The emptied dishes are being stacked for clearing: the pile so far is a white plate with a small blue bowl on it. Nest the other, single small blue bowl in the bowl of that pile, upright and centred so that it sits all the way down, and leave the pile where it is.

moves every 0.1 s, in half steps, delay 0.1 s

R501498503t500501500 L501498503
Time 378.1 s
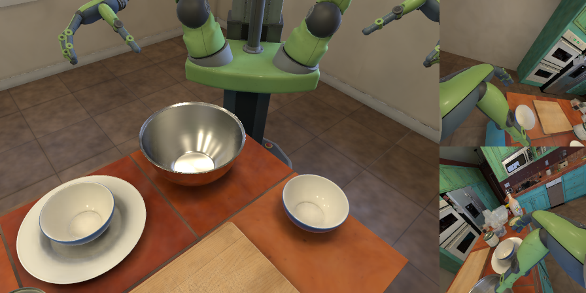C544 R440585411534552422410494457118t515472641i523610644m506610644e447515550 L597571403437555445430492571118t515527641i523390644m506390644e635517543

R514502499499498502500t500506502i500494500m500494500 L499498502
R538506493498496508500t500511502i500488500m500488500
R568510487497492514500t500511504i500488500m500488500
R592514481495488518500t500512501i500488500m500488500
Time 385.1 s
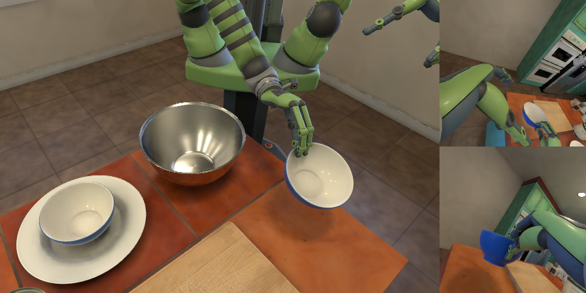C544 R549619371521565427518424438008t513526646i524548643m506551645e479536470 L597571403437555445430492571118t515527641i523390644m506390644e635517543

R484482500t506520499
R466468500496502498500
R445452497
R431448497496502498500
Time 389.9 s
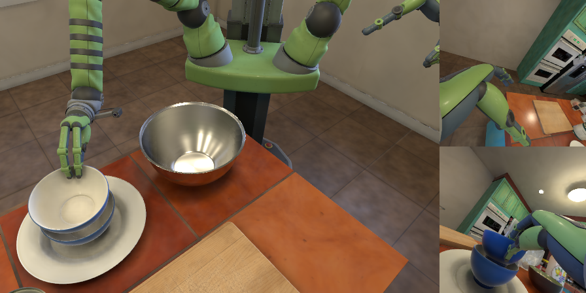C544 R427630360510550414505413450008t515526646i524548643m506550643e425551479 L596571403438556445430492571118t515527641i523390644m506390644e635517544

R502504501
Ri496488495m500492496
hold
hold
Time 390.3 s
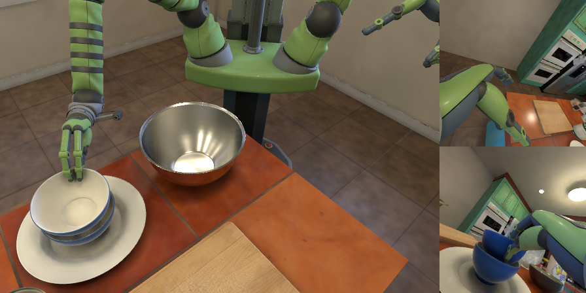C544 R427632360510550414505413450008t515526646i523548644m506550644e425552478 L596571403438556445430492571118t515527641i523390644m506390644e635517544

R501498503500500500500t502510500i499493497m500496498
Rt499500500i501499500m500501500
Rt499499500i501500500
Rt500499500i500501499m500502499
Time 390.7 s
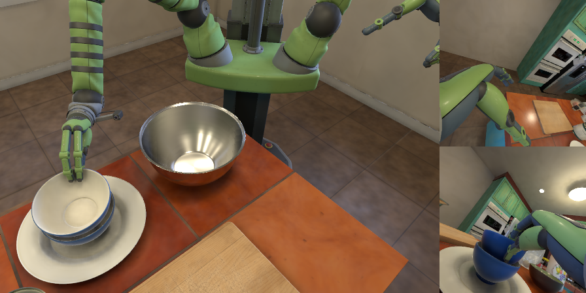C544 R427632360510550414506414450011t515524646i524550645m506551644e425552478 L596571403438556445430492571118t515527641i523390644m506390644e635517544

Rt501499500i499502499m500502499
Rt501498500i499502499m500503499
Rt500492500i501513500m500510500
Rt500486499i501517499m500516499
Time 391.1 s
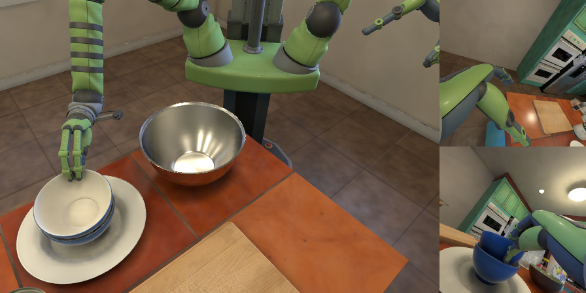C544 R427632360510550414506413450017t515522647i523552644m506555644e425552478 L596571403438556445430492571118t515527641i523390644m506390644e635517544

Rt500485499i500515500m500512500
Rt500485498i499506500m500505500
Rt500486498i499500500
Rt500487498i500498500m500499500
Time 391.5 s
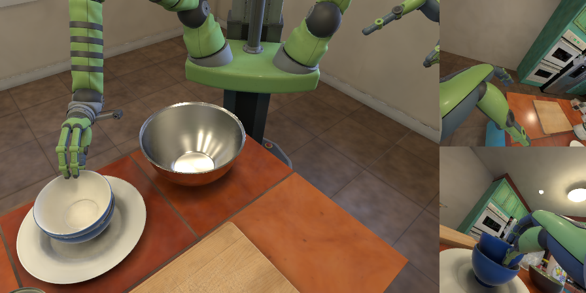C544 R427631360510549414505413451039t515515647i523568643m506568643e425552478 L597571403437555445430492571118t515527641i523390644m506390644e635517543

R500498509t500487498
R499484518
R496464532 L501498503
R494440549t499490497
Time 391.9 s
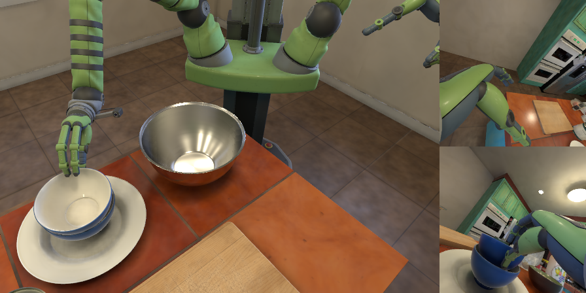C544 R427629361510549414505413451043t516509647i524567643m506567643e425551479 L596571403438556445430492571118t515527641i523390644m506390644e635517543

R492422562t499495498
R493408569t499504500
R493408569t499509501
R495414565t500510501
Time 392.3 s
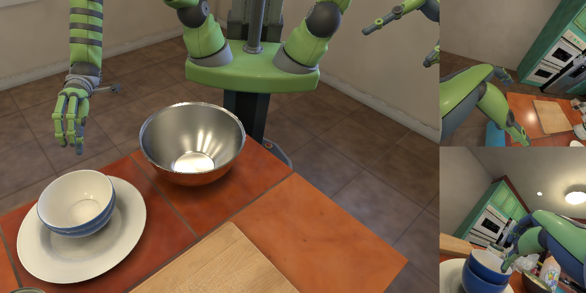C544 R426616372510550414505413450046t515506646i524567643m506567643e427540490 L596571403437556445430492571118t515527641i523390644m506390644e635517544

R495428556
R494444545
R497462530
R498478517
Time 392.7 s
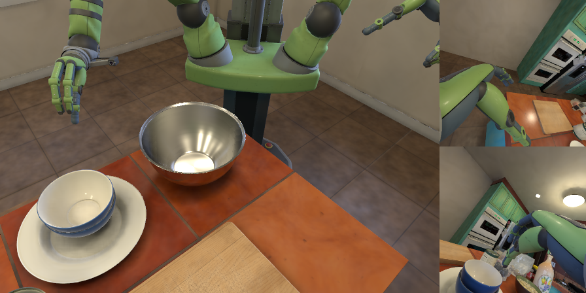C544 R425603381510550414505413450038t515514646i524567643m506567643e430530503 L597571403437556445430492571118t515527641i523390644m506390644e635517543

hold
hold
hold
R500518500500498500500t500502500i500498500m500498500
R501540498t500505500i500496500m500496500
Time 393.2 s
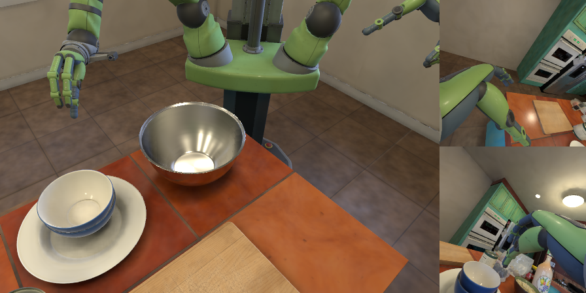C544 R425602382510550414505413450038t515514646i524567643m506567643e430529506 L596571403437556445430492571118t515527641i523390644m506390644e635517543

R500568496502496501500i500496500m500496500
R498580495502494501500t500505500i500496500m500496500
R498596495504494502500t500505500i500496500m500496500
R499602493504492502500t500505500i500496500m500496500
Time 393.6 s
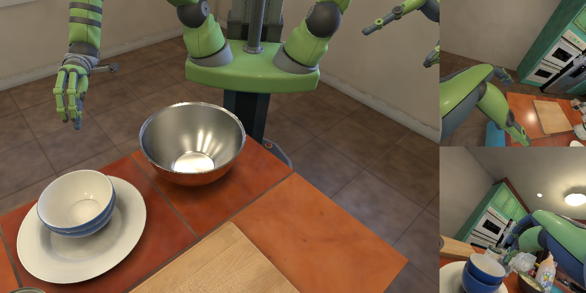C544 R425612382512551415507414450028t515519647i524562643m506563643e427534500 L597571403438556445430492571118t515527641i523390644m506390644e635517543

R499602493504494502500t500505500i500496500m500496500
R499594493502494501500t500505499i500496500m500496500
R501580489t500505499i500496500m500496500
R501568485t500505499i500496500m500496500
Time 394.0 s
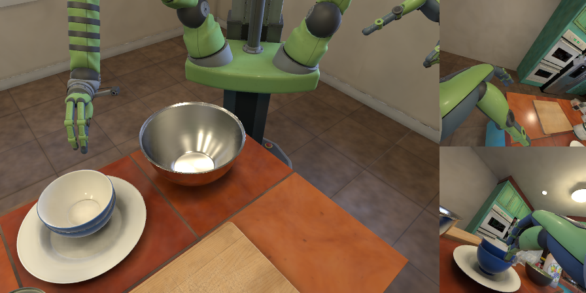C544 R424630380515553416510415448017t515526646i524557643m506558643e422544489 L596571403438556445430492571118t515527641i523390644m506390644e635517543

R504550475t499505499i500496500m500496500
R506534467t499505499i500495500m500496500
R507516465t500505499i500495500m500495500
R507506470i500495500m500495500
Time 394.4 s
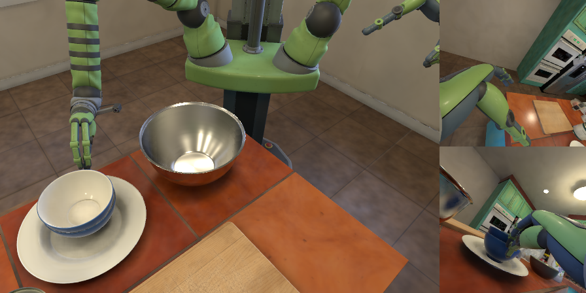C544 R425642375516553416510415448000t515536646i524551644m506552643e420554481 L596571403438556445430492571118t515527641i523390644m506390644e635517543

R505498478t500501500i499495500m500495500
R505498482i499495500m500495500
R504498484t500504500i499498499m500500499
R506498485i499498498m500501499
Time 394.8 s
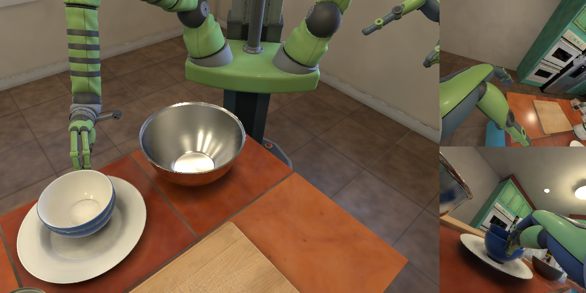C544 R426642371516553416510415448000t515536645i523547644m506547644e420555479 L596571403438556445430492571118t515527641i523390644m506390644e635517544

R504496484
R506496485
R505498487
R504498488
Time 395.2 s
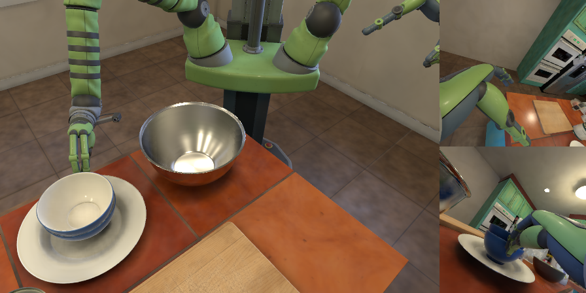C544 R426642368516553416510415448000t515537646i523548644m506547643e421556478 L596571403438556445430492571118t515527641i523390644m506390644e635517543

R503498490
R502498492
hold
hold
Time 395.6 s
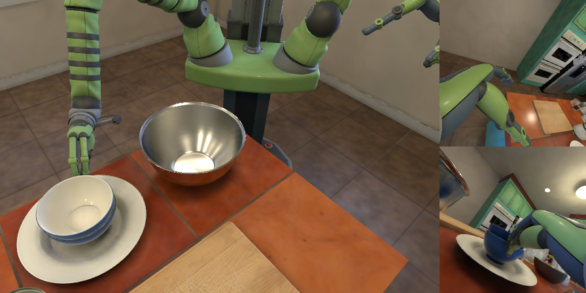C544 R427642366516553416510415448000t515537646i523548644m506547643e421557477 L596571403438556445430492571118t515527641i523390644m506390644e635517543

R502498501
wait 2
R499490518t500502500i500500499m500502501
R494478536t500492501i500508500m500509501
R490458552t500481501i501515500m500511500
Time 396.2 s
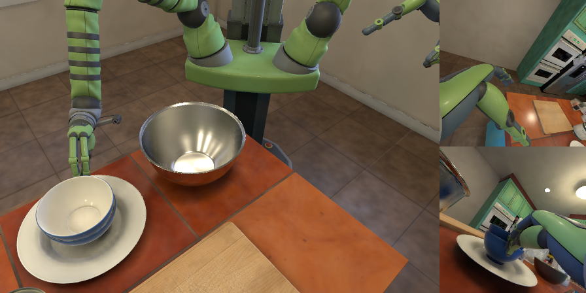C544 R427641367516553416510415448000t515538646i523549643m506549643e421557477 L596571403438556445430492571118t515527641i523390644m506390644e635517543

R489440558t500478501i500517501m500514500
R489420558t500485500m500512500
R491412554
R493412546
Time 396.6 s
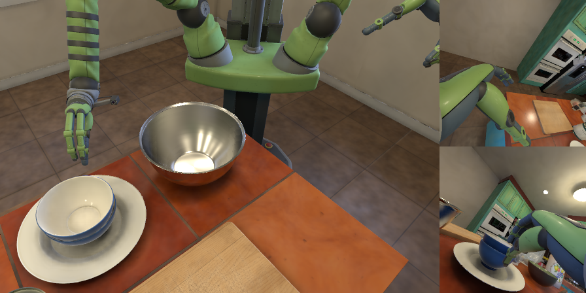C544 R425630376516553416510415448035t515516647i523566644m506565643e422547486 L596571403437556445430492571118t515527641i523390644m506390644e635517544

R496422537
R497436528
R498450521
R498468512
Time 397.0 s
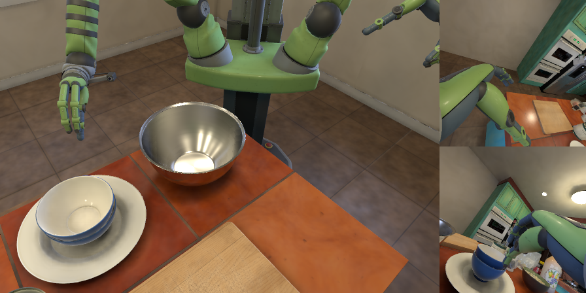C544 R424617383516553416510415448037t515515647i523567644m506567643e425537497 L596571403437556445430492571118t515527641i523390644m506390644e635517543

hold
R501496503
hold
hold
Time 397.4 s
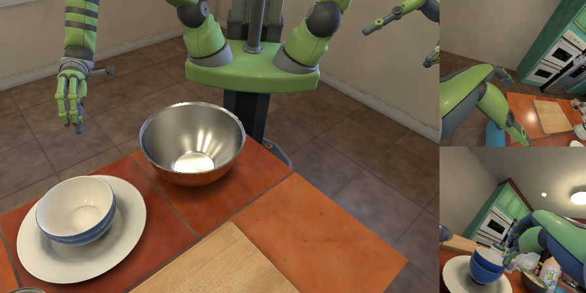C544 R423615383516553416510415448037t515515647i523567644m506567643e426535500 L596571403437556445430492571118t515527641i523390644m506390644e635517543

hold
hold
R501498503
hold
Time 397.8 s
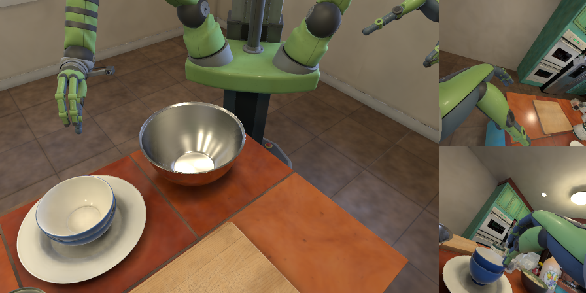C544 R423615384516553416510415448037t515515647i523567644m506567643e426535500 L596571403437556445430492571118t515527641i523390644m506390644e635517543

hold
hold
hold
hold
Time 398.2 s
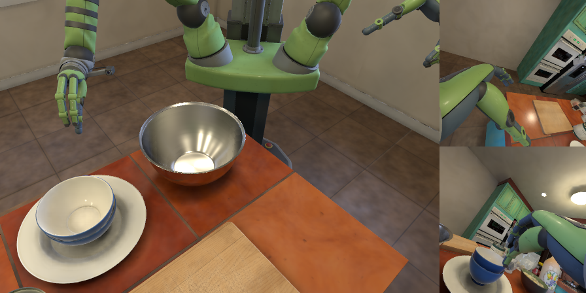C544 R423615384516553416510415448037t515515647i523567644m506567643e426535500 L596571403438556445430492571118t515527641i523390644m506390644e635517543

done
